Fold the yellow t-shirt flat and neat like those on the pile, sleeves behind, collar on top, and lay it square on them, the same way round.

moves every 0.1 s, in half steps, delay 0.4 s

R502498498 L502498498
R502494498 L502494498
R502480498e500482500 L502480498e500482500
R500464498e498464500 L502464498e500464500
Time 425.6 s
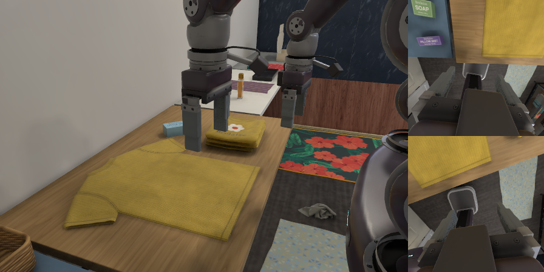C524 R556570444500600500550500586094e594467409 L500559387501600500550500587094e538467340

R500450498e500454500 L502450498e500454500
R502444498e506454495 L502444498e502454498
R502444498e504452496 L500444498e502452498
R502452498e500452500 L502452498e500454500
R502456498e498456502 L502458498e500456500
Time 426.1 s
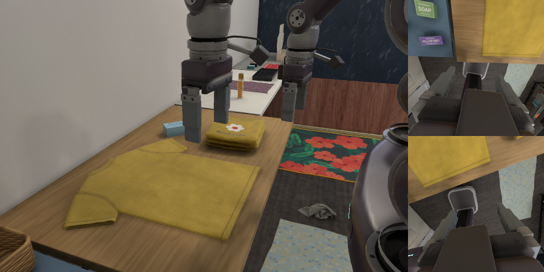C524 R556564444500600500550500586094e594463408 L500553387501600500550500587094e539464340

R502462500e496458502 L500462500e498458502
R502476498e495468507 L500476498e496468504
R502492498
hold
hold
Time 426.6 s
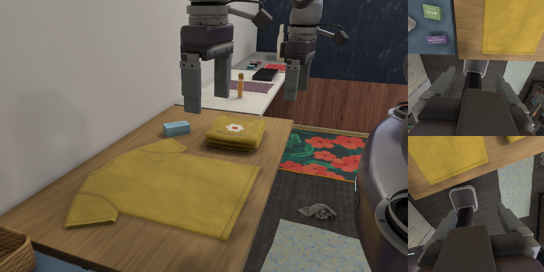C524 R556551444500600500550500586094e595451408 L500540387501600500550500587094e539451340

hold
hold
B503498497
B510491488
B521480474
B531470462
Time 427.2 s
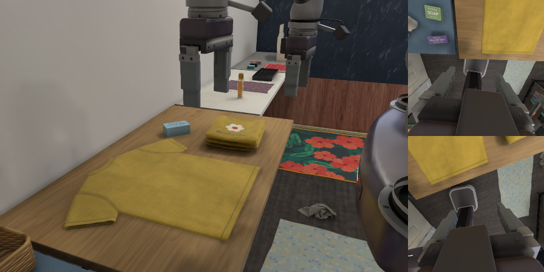C524 R556550444500600500550500586094e594447409 L500539387501600500550500587094e538447341

L500502516 B538463453
B543458448
B544457446
B540461450
B535466456
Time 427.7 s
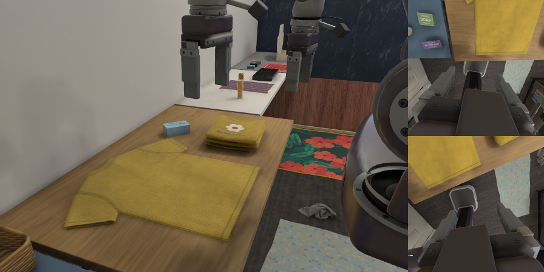C524 R560549455500600501556499583094e595447419 L500538402501600500555499583094e535447354

B526474467
B515485480
hold
hold
hold
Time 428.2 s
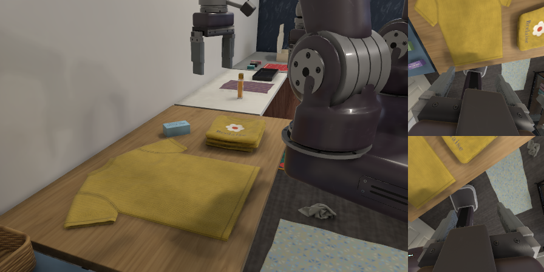C524 R573550491500600500570500571094e601447446 L505539450501600499570500572094e531447394

hold
hold
hold
hold
hold
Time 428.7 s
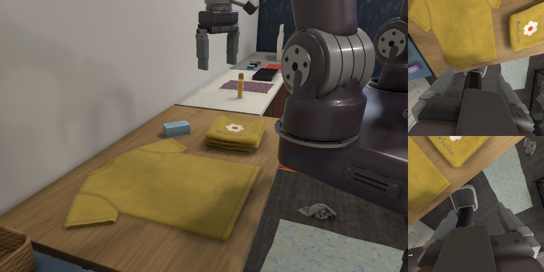C524 R577549495500600500572500569094e603447451 L507538456501600500572500569094e531447401

hold
hold
R485508491500498500500 L485502489500498500500
R468518485500496500496e479502512 L468506481500496500496
R458522480500494500500e473504515 L455508474500496500500
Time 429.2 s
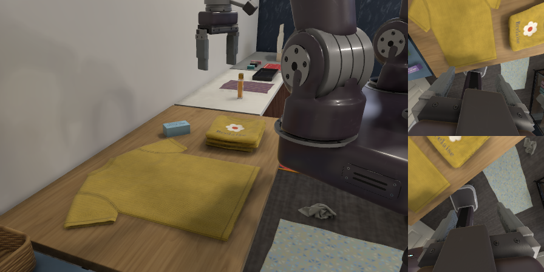C524 R577550497500600500573500569094e603447452 L507539457501600499572500569094e531447402

R454524478500494500500e469508515 L451510469500496500500
R449528475500494500500e469512515 L449514467500494500500
R447530471500494502495e465514513 L447514467500494502495
R445532467500492502500e461516512 L444518465500494502500
R443534467500492502496e459518510 L442522463500492502497
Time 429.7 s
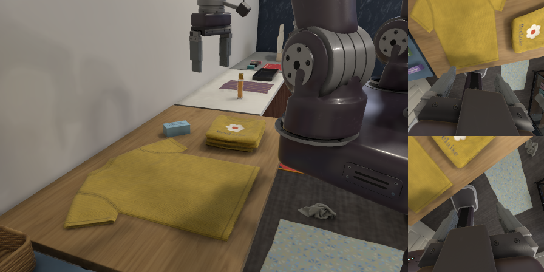C524 R571553494500600500571500571090e600447454 L502540454501600499571500571090e528447401

R442536463500492502500e455522508 L440524462500492502500
R442538459500492502497e452522503 L440526462500492500496
R439540456500490502500e446524501 L438528462500492500500
R441540453498490502496 L436532462498492502497
R445542451498490502500 L436534462498492502500
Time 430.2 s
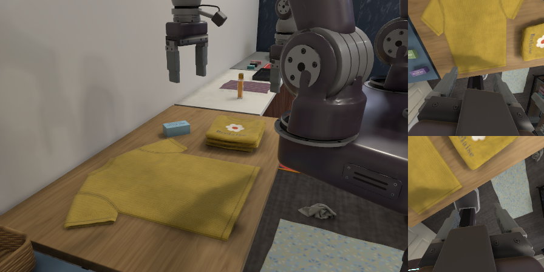C524 R557561487501600500566499575081e589451457 L487545446501600500567499575082e522449400

R447542449500490502497 L438538464500492502496
R450544442500490502500 L440540464500492502500
R454544440500490502495 L440542464500490502496
R458546438498490502500 L440542466500490502500
R462546435498490502496 L443544469500492502497
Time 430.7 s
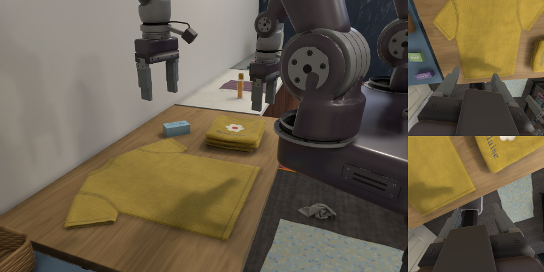C524 R541572476501600500560500580074e575458457 L470553436501600500561500579075e511453400

R463546431498490502500 L447548471500492502500
R463548429500490500495 L449550471500490502496
R463548427500490500500 L451548473500490502500
R465548427498488502496 L453550474498492502497
R467546427498490502500 L456550476498492502500
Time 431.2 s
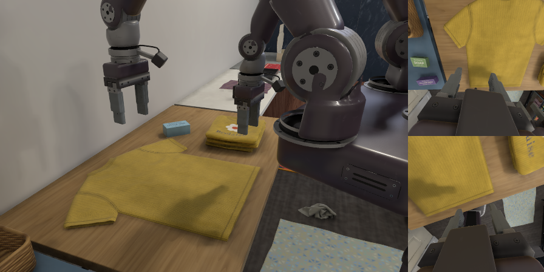C524 R528585461500600500552500585062e562467451 L454564427501600500555499584064e499461399

R467546429498490502496 L458552478500492502497
R469542429498490502500 L462554482500494502500
R471540428498490502496 L464560481500494502497
R473538430498490502500 L466560483500492502500
R475534432500492500496 L468560485500492502497
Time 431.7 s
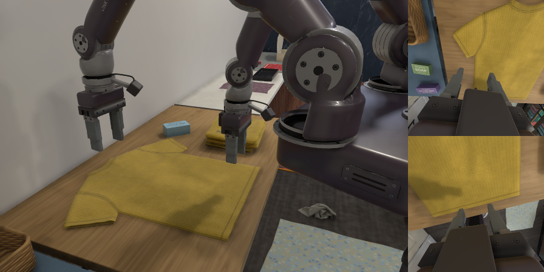C524 R518597442501600501544499590053e551479440 L441578420501600500548500588057e486473398

R480530434500494500500 L471562487500494502500
R484528435498498502496 L473560487500496502500
R490524437 L477558488500494502500
R494522438498500502497 L479556490500494502496
R498520442 L483552492500496502500
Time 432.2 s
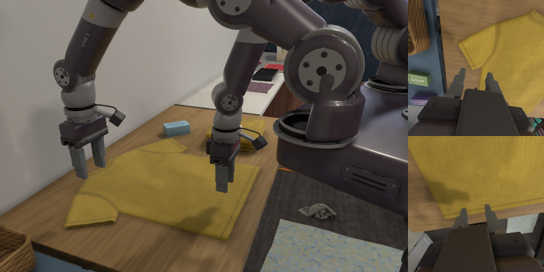C524 R510608424501600501537499593041e544491427 L431594415501600500542500591048e477487397

R499516446 L485548493500496502500
R501514452 L487544495500496502500
R504512457 L489538495500496502500
R502506476 L494520497
R503502492500500500497 L500504498500500502497
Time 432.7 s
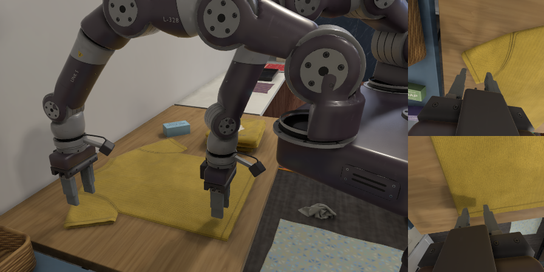C524 R507615407500600500536500593034e543499417 L424610412501600500538500593044e470502396

L502496502500500502497
hold
hold
hold
hold
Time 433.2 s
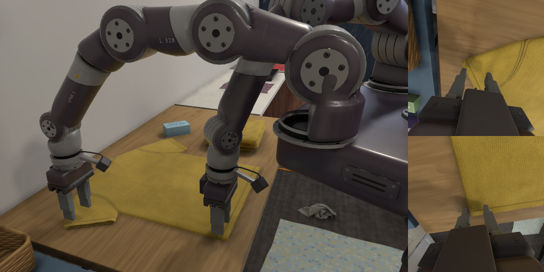C524 R507618399500600500536500593032e543503411 L422618410500600500535500594043e469511395

hold
R502496500 L504496500
R504496500
R504496500 L504496500
L504496500
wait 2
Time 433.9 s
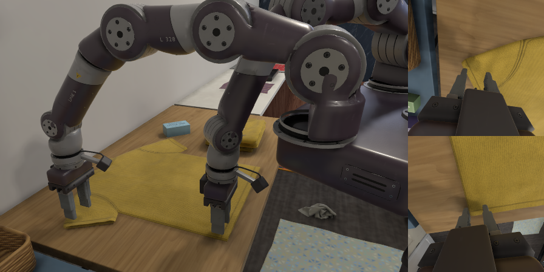C524 R507618399500600500536500593031e543502411 L422618411500600500535500594041e469510396

R502502502 L502502500
R502506502 L502506500
R502508500 L502510500
R502508500 L500510500
R504510500 L500510500
R504512500 L502512502
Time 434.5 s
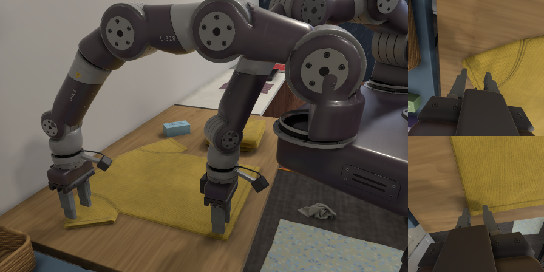C524 R507618399500600500536500593031e543502411 L422618411500600500535500594041e469510396

R504512500 L502512502
R502510500 L500512500
R502508500 L500510500
R502506500 L502508500
hold
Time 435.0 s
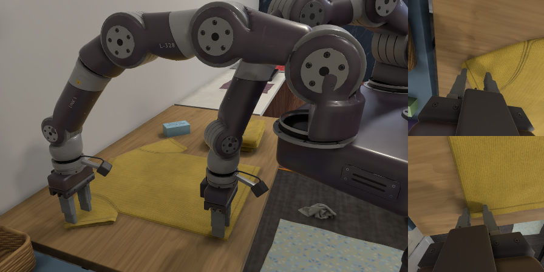C524 R507621399500600500536500593031e543505411 L422621411500600500535500594041e468514396

hold
hold
hold
hold
L504500502500500500495
